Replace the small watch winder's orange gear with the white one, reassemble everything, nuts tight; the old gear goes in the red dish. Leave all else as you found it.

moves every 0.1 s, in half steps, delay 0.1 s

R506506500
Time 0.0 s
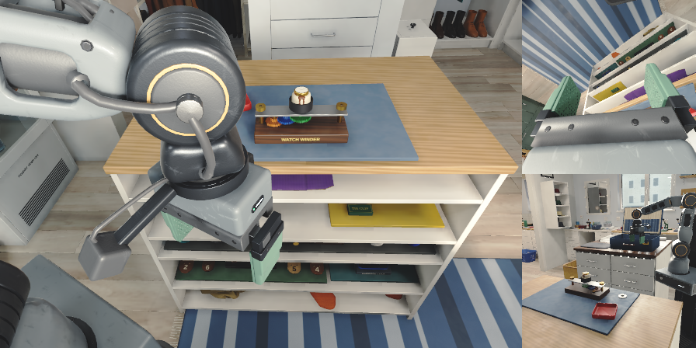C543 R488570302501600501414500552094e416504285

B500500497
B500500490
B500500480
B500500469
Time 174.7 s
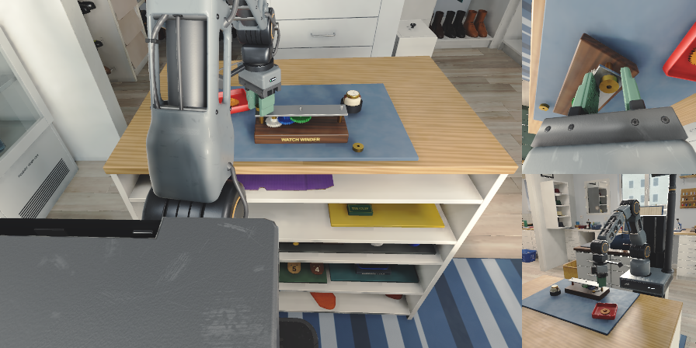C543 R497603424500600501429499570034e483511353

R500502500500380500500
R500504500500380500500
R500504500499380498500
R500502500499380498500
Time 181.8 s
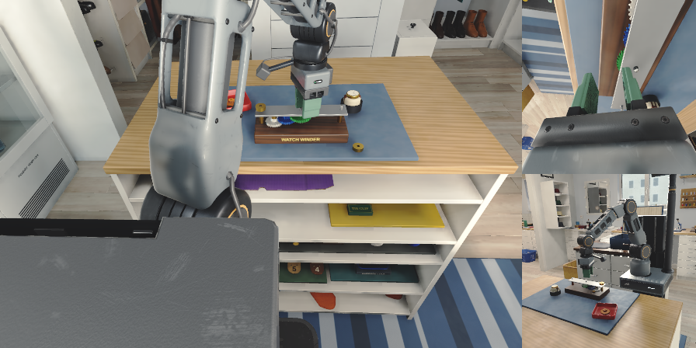C543 R526599412499600501465499594036e490510347

R584518466499384498500
R584520466500386500500
R581528469500390500500
R573542471500400500500
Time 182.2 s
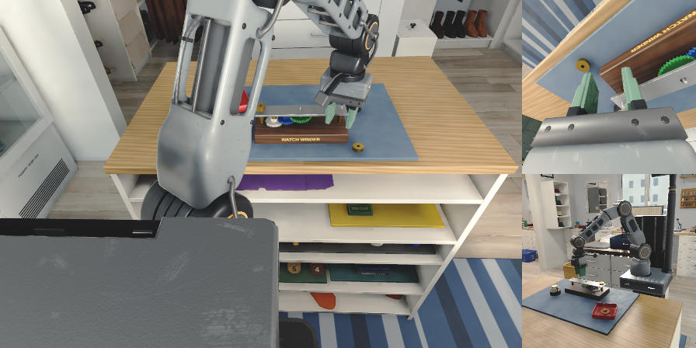C543 R545602405499600501407499537036e498512348

R554548478501424498500
R530546488501458498500
R509532496499484498500
R500516500
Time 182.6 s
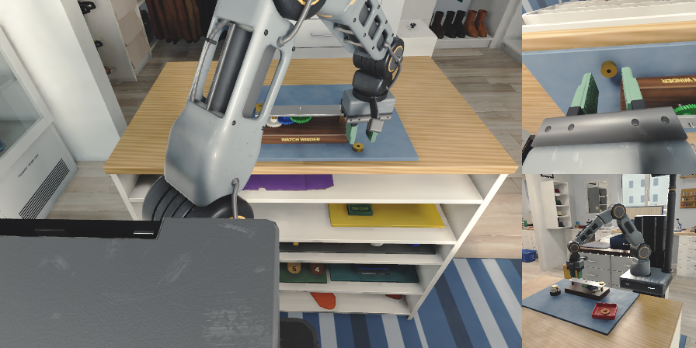C543 R554612401500600501400500491036e506516351

R500506500500500500500
hold
R500502500
R498508501
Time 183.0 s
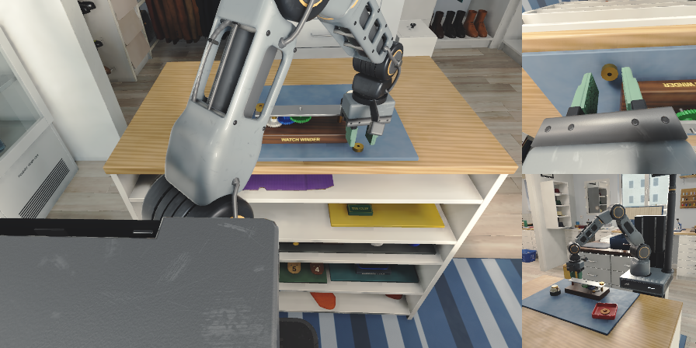C543 R554612401500600501400500491036e506516351

R498520501
R500530500
R500532500
R500526500500500500477
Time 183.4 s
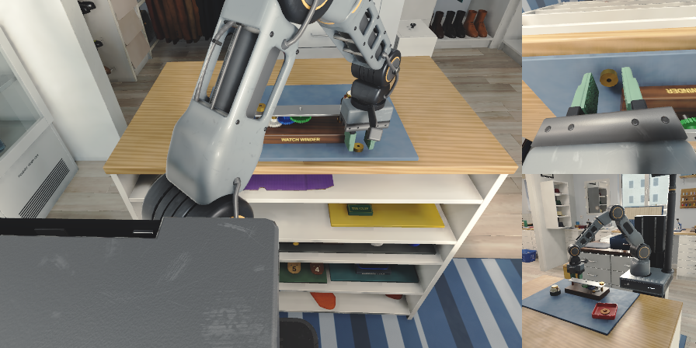C543 R554617401500600501400500491036e507517352

hold
hold
hold
hold
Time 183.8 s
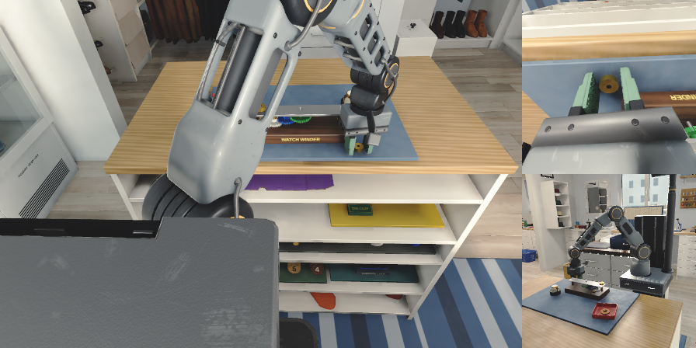C543 R554619401500600501400500491028e508518353

hold
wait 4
R500498500
R500488500500498500500
R499462502500490500500
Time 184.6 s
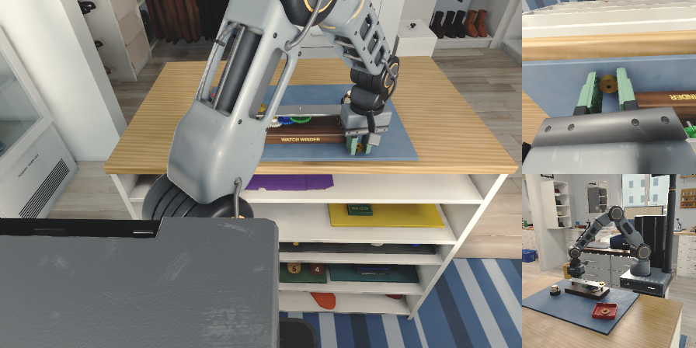C543 R554619401500600501400500491024e508518353

R498438507500478500500
R494430518500448500500
R489438528500416500500
R486456535500398500500
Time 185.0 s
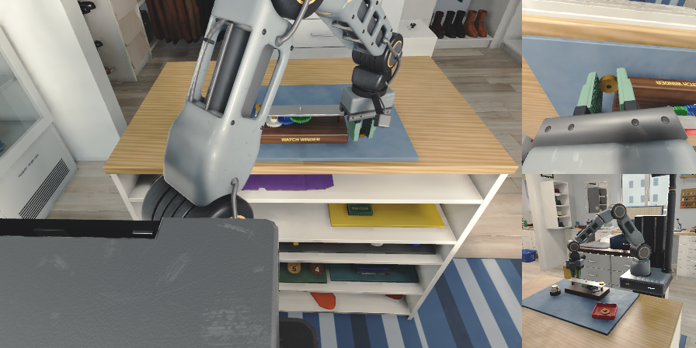C543 R554607403500600501404500472024e504515350

R486472535500392500500
R486482535500388500500
R486486535500388500500
R487486536500390500500
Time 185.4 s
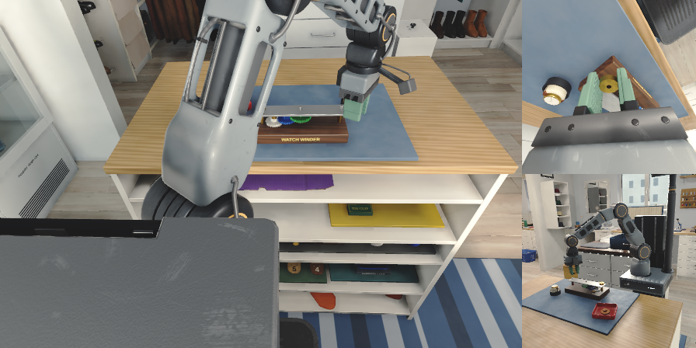C543 R551599410500600500452500412024e502515351

R487486536500390500500
R486486535502390501500
R486488533501396502500
R490500525500420500500
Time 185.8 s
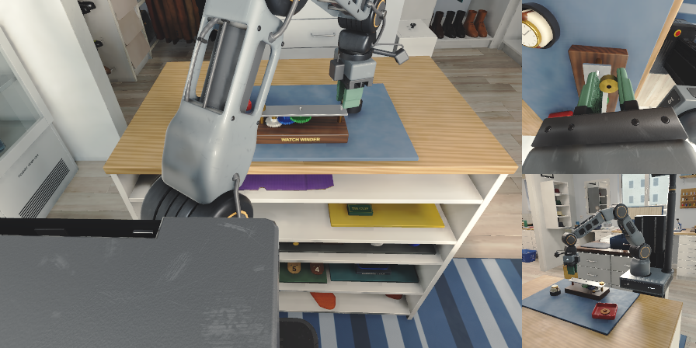C543 R548596418500600501531501405024e501516354

R494510516500450500500
R498510507502476499500
hold
hold
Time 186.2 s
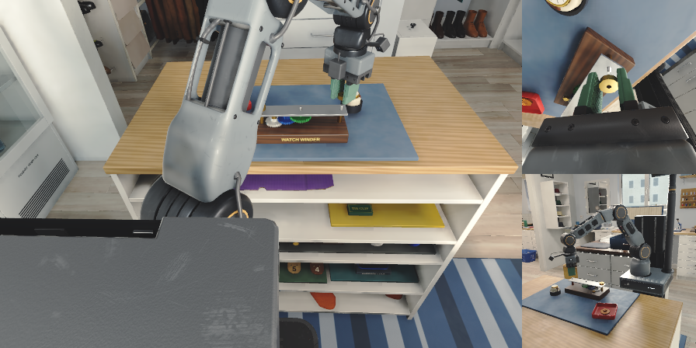C543 R546596422500600501567501426024e502517356

hold
R502514499
R502524499
R500526500
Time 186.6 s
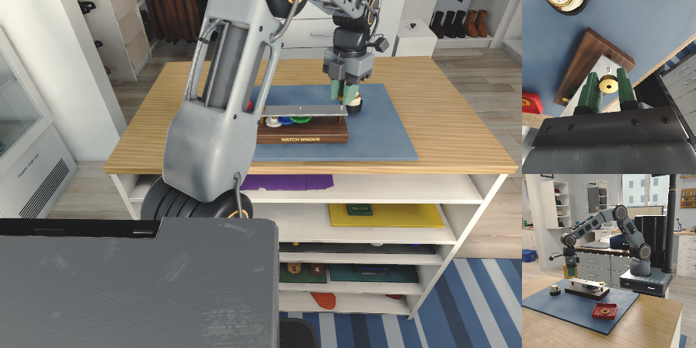C543 R546597422500600501567501426024e502517357

R499522498
R500518500
R500514500
hold
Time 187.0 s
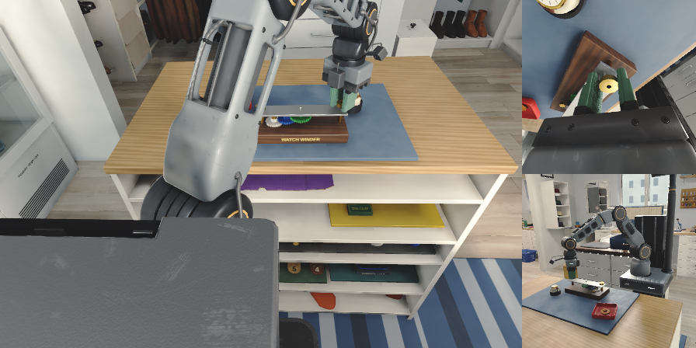C543 R546601422500600501567501426024e503518358

hold
R500506500500550500500
R500506500500600500500
R500506500500620500500
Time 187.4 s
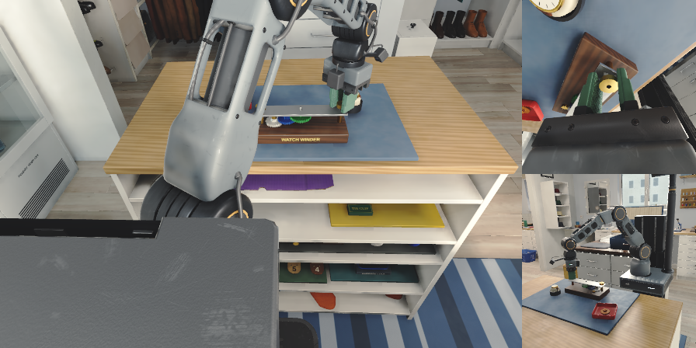C543 R546602422500600501557501418024e503518358

R500506500500622500500
R500506500500624500500
R500506500501624502500
R500506500501624502500
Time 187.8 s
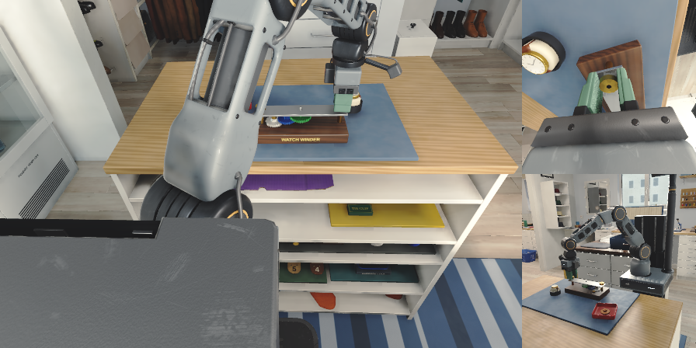C543 R546602422500600501473501404024e503518358

R499506498500624500500
R499506498498622501500
R499506498498622501500
R499506498500624500500
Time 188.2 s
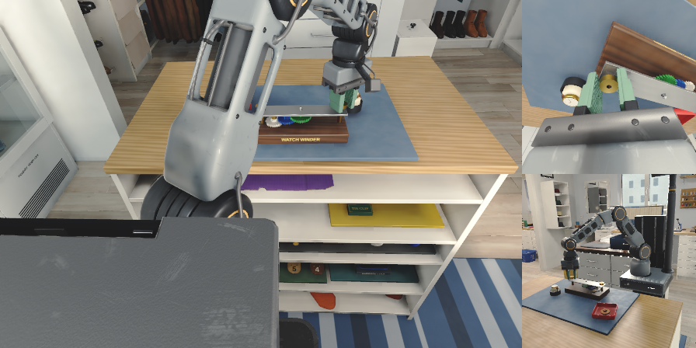C543 R546602422500600501408500461024e503518358

R499506498500624500500
R499506498498624501500
R499506498499624502500
R499506498500624500500
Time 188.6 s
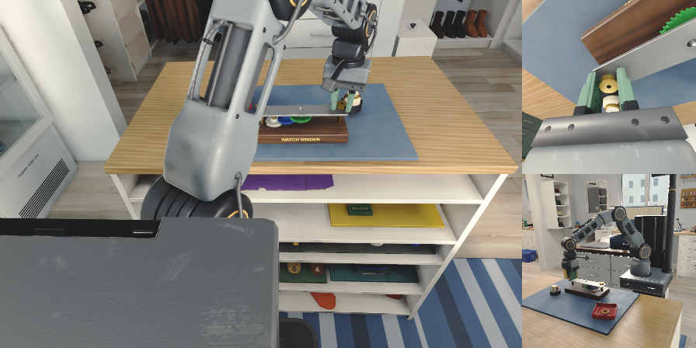C543 R546602422500600501412500548024e503518358

R499506498500624500500
R499504498501622502500
R499504498501624502500
R499504498500624500500
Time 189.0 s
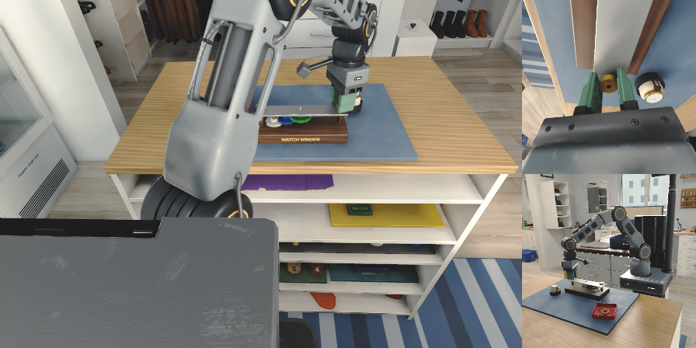C543 R546602422500600501482499598024e503518358

R500504500500622500500
R500504500500622500500
R500504500500622500500
R500504500500622500500
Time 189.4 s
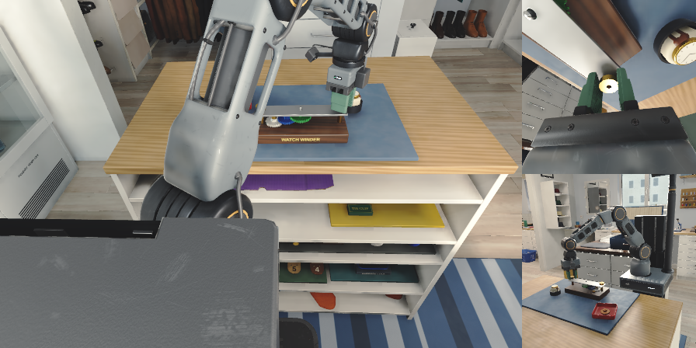C543 R546602422500600501566499575024e503519358

R500504500500622500500
R500504500500622500500
R500504500500614500510
R500504500500572500500
